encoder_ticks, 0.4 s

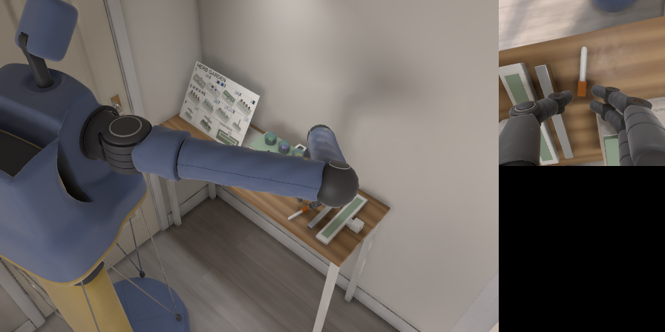R joints 88 78 -114 105 -65 -8 55, 573 -615 63, 1 0 -100, 48 87 0, 30, tips 0 -27 176, 15 26 178, -15 25 178. Torso joints 825. Base. Camera -536 -935 1441, 61 32 -72, 47 -88 0
3046,2933,752,3246,1314,1962,2674,30,0,-27,176,15,26,178,-15,25,178,825,0,0,2048

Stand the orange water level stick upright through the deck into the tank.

3006,2916,746,3222,1360,1954,2663,22,0,-24,176,15,22,178,-15,21,178,825,0,0,2048
